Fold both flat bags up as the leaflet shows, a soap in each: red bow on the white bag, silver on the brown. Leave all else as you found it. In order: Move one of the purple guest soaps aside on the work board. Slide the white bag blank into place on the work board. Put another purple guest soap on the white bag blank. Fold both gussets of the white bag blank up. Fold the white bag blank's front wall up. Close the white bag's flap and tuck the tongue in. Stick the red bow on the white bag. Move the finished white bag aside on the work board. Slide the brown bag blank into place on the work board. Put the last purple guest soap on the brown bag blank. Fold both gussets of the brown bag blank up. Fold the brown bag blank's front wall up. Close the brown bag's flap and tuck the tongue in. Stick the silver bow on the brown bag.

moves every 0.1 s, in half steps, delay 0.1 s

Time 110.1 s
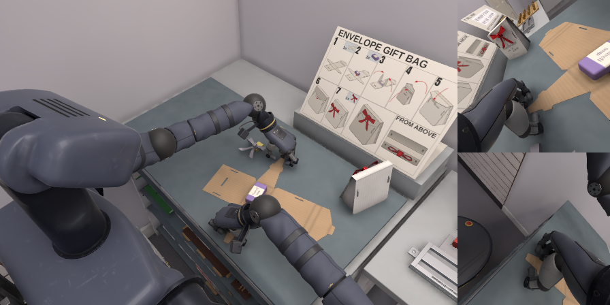C546 R484715370500600500416499554017t517523605i517568606m506544571r490540563l479539558e551673295 L528715437501600500415501553009t517471607i517435608m506457574r490460566l479461560e439666417

R499502502t500504500i500497500m500500497r500500497l501501497 Lt499506500i500503500
Rm500500497 Lt500505499i501503499m500499500r500500499l500500499
Rt500503500i500497500m500500497r500500497l500500498 Lt500501498i501506497m501500497r500500497l500500497
Rt501503500m500500497r500501497l500500498 Li501506498
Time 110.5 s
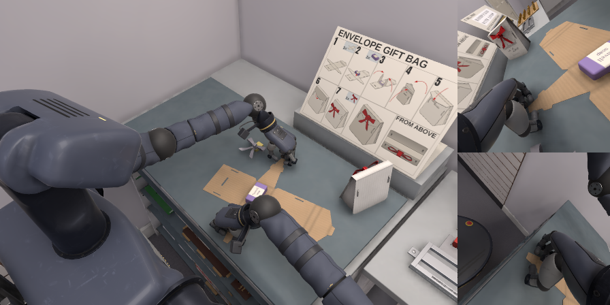C546 R484715370500600500416500554013t517527605i518565606m506543568r490540560l479540554e551673295 L528715437501600500415501553010t517472607i518437608m506457574r490460566l479461559e439666417

Rt501503500i501497500m500500497 Lt501497499m500500497r500500497l501500497
Rt501503500i500497500l500501498 Lt501497499i501505499m500500497r500500497
Rm500501499r499502499l500501499 Lm500500497r500500497l500500498
Rt500503500i500497500l500501500 Li501506498m500500497r500500497l500500498
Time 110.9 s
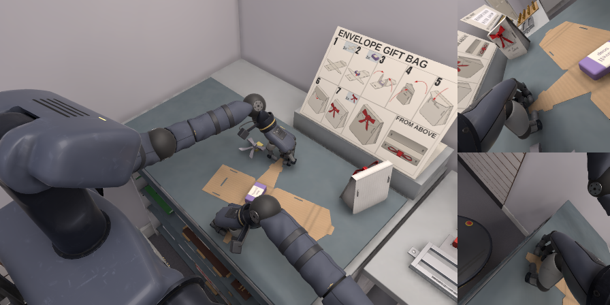C546 R484715370500600500416500553009t517529606i518563607m506544564r490541557l479540552e551673295 L527715438501600500415500553007t517471606i518439607m506457569r490460561l480461555e439666417

Rm500501501r500501500 Lm500500497r500500497l500500498
Rr500500501
Ri501496499 Lm500500497r500499498l500499498
R499500502 L499502502
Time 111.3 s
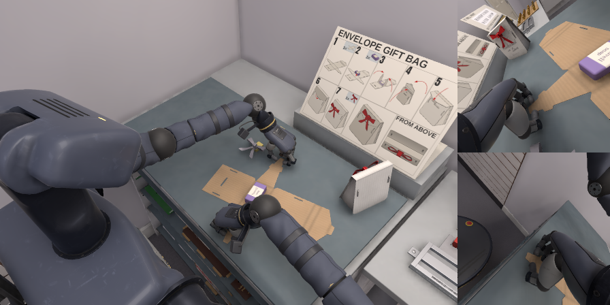C546 R484715370500600500415499553009t517530606i518563607m506545565r490542558l478541552e551673295 L527715438501600500415500553007t517470607i518439608m506457565r491460558l479460553e439666417

R501486503 L498488499
R501468503 L497470498m500499499r499499499l500499499
R505452508i500497498 L496454495
R509442513t500502498 L493448488
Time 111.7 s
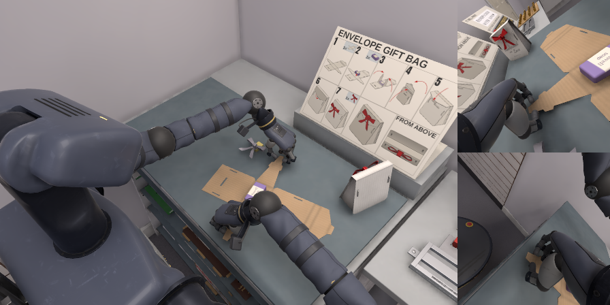C546 R485709371500600500415500553009t518530607i518563608m506545565r490542558l478541552e552671296 L527709437500600500415500553008t517471607i518439608m506456563r490459556l478459551e437665419

R515438521l500500501 L490446482m500499499r500498499l500499499
R520436532i501496498 L485446476
R527442543t500502499i501495498 L480450468
R531450548t500503499m500500499r500501499l501500499 L476454463
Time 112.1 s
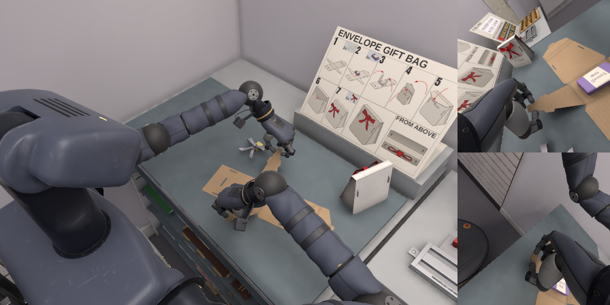C546 R489696377499600500415499553009t518530606i518563607m506545565r490542558l478541553e554665303 L524698432501600501415500553008t517471607i518439608m506455563r490457556l478458550e432665421

R534462555t499502499 L475464460
R535472556 L475472458
R535484553r500500499 L475480458
R529492547 L473488457
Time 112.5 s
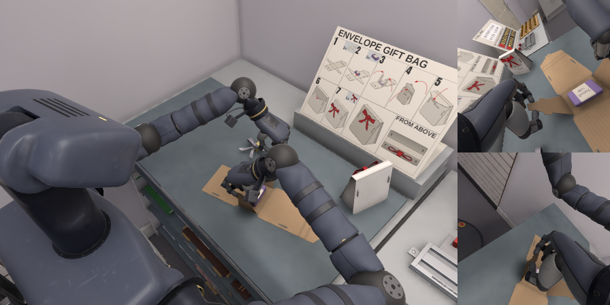C546 R495690387499600500415499553008t518530606i518563607m506545564r490543557l479541552e554661308 L519691425501600501415500553008t518471607i518439608m506455562r490457556l478458550e428666422

R514498523t499501499i500496498r500499500 L470496450
R499502494t499499500i500498499m500500502r500499501l500500501 L466502442
R484504473r500499502l500500502 L462510440
R477506462t500501500i500498500m500499503r500500502l500499502 L466518442
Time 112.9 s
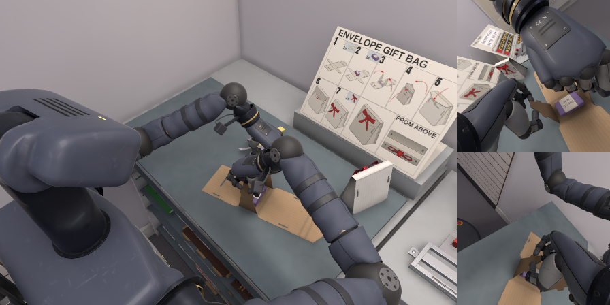C546 R497689390500600500415500553007t517530606i518561606m506545565r490542558l478541552e553660311 L512689414501600501415501553008t518471606i518439608m506455562r490457556l478458550e422669423

R477512462 L474522455
R478514467t500502499 L480522468t499498499i501505498
R489508481t500498500i500503500m500500502r500500502l501500501 L491516485t499499500i500502500e486504500
Rt499491501i498510501m500499503l501499504 L498510496t500501500i500499500
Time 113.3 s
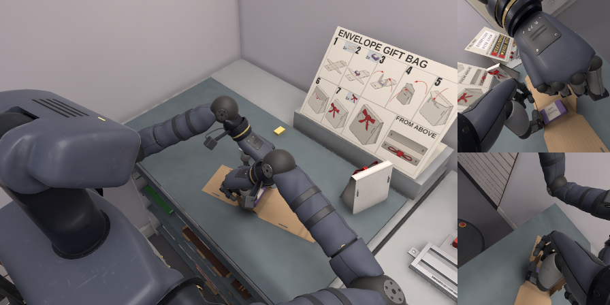C546 R492691382500600500416500554005t517532605i518560607m506544567r490542559l478540554e554662307 L507691405501600500415500553008t518470607i518439608m506455562r490457556l478458550e416673421

Rt499488502i498514501m500498504r500500502l500499504 Lt500503501i500498500
Ri498511501m500500505r500500502l500499504 Lt500504500i500496500
Rt499495500i499506500m500501504r500500502l500500502 Lt499505500i499495500
R498500499r500500502 Lt498508499i498488499m500501505r500502504l500502504
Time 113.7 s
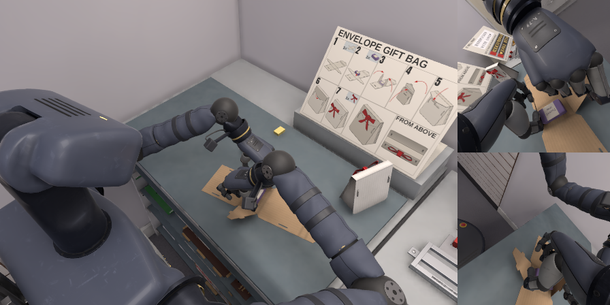C546 R492692382500600500416500554023t516520607i516574608m506543573r490542563l479539559e554662306 L507692405500600500415500553013t518474607i518436608m506455562r490457556l478458550e415673422

Rr500500502 Li498490500m500501506r500501504l500501503
Lm500500506r500502507l501502505
Rr500499501 Li500498500m500500506
R500496500r500499501 L500496500m500500505r500500504l500500502
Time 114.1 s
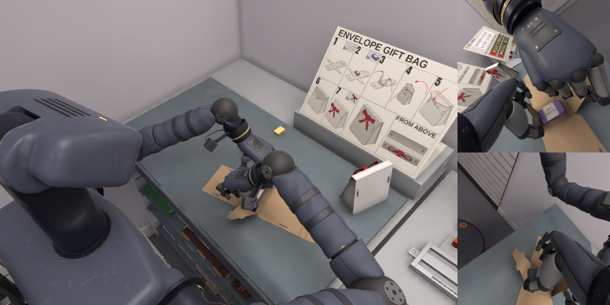C546 R492692382500600500416500554026t516519607i516575608m506543574r490541565l479539559e554662306 L507692405500600500415500553025t516481606i516425608m506456570r490460563l479461556e415673422

R500478500 L500478500m500501504r500500502l500500502
R500462500 L497460501t500497500i500504500r500500503l500500503
R500470500r500500501 L476460511499500497500t500496500i500505500m500500501
R502486501502502501500t500496501i499504501 L453476525498500496500i501505500
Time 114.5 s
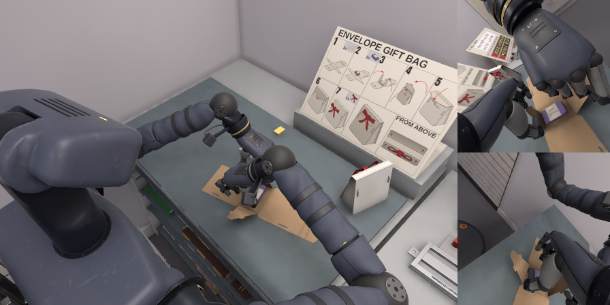C546 R492687382500600500416499554026t516519606i516575608m506543574r490541565l479539559e555660307 L506687405501600500415501553022t516480606i516427608m506457574r490460566l478461558e416672423

R512478508500512507500t499491509i499512513e509490489 L434516536496500495500i501503500
R528466516500524514500t500486516i499516517 L428548542495500492500i500502500
R546484525502538523500t499477514i500519512 L425566542495500492500t501499500i499500500
R557514530503548528500t498479507i500514504 L425568542495500492500i500503499m500500499r500500499
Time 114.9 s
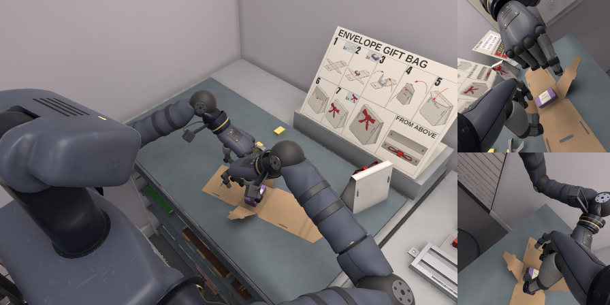C546 R496681385492600502423493563047t516506620i515592623m506543574r490541566l479539559e556658306 L493692413506600498415506553018t516477606i517431608m506456574r490460566l478461559e401672423

R562530533502554530500t500486501 L425568542494500494500t500498500i500501500m499500500
R564534534502554530500i500506499 L426564541494500494500i500502500m500500499
R559534533504554531500 L438552534496500495500t500499500i500499500m500500501
R559534533504554531500t500499500 L456538524498500496500i500499500r500500501
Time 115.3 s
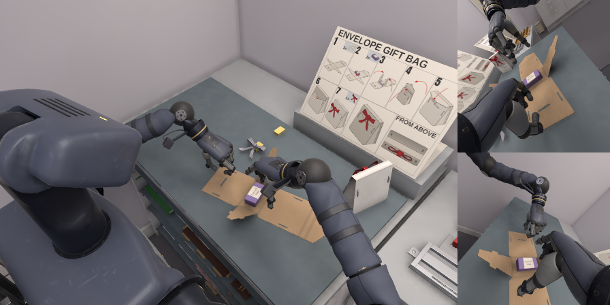C546 R509688393470595512461477589071t515488623i515604624m506543574r490541566l479539559e556667292 L476706423511599493416513552015t517475606i517433607m506456574r490460566l478461559e378674417

R560534532505554529500 L478520512
R560534532503554528500 L495508504
R559534531502554530500
R558534532504554531500
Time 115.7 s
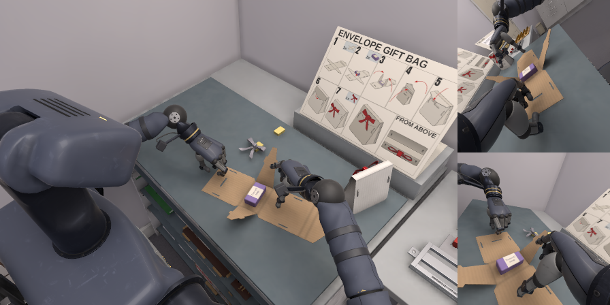C546 R522695400458586528505471596071t515488623i515604624m506543574r490541566l479539559e552674286 L473709424512599493416514552016t517475606i517432607m506456575r490460566l478461559e375674416

R558534532504554531500
R553532532503552528500
R541526524502542523500
R530520517502532516500
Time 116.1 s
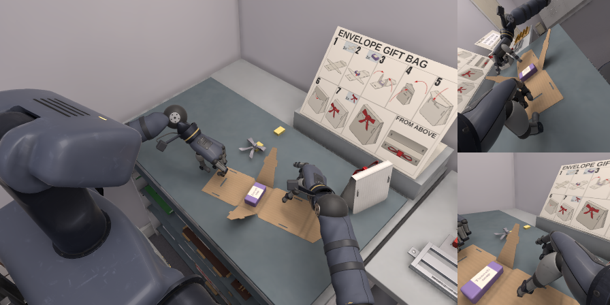C546 R532701407454577545541474587071t515488623i515604624m506543574r490541566l479539559e547681284 L473709424512599493416514552016t517475606i517432607m506456575r490460566l478461559e375674416

R517510511502518508500
hold
hold
hold
